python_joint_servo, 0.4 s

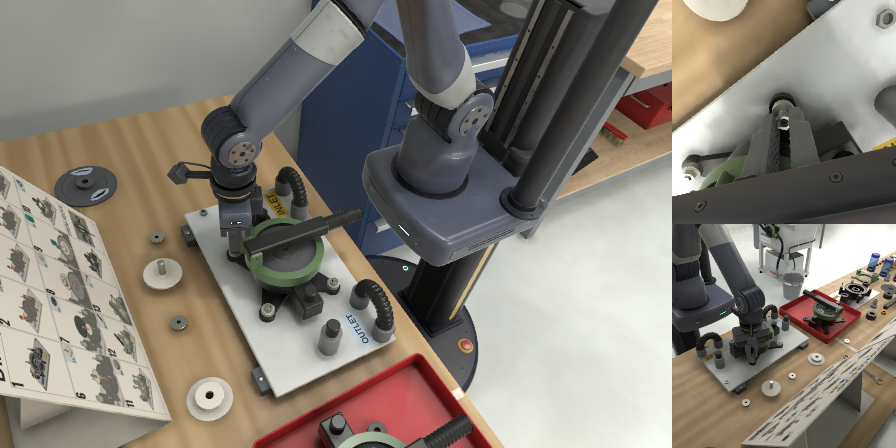R joints -1 40 93 0 47 -160, 494 7 44, 0 1 -100, -33 -94 0, 12. Torso joints 543. Base. Camera 709 546 740, -42 -53 -74, -86 50 13
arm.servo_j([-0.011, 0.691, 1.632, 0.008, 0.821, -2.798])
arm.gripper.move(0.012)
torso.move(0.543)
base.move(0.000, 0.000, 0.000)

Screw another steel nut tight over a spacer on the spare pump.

arm.servo_j([-0.011, 0.708, 1.636, 0.008, 0.799, -2.798])
arm.gripper.move(0.008)
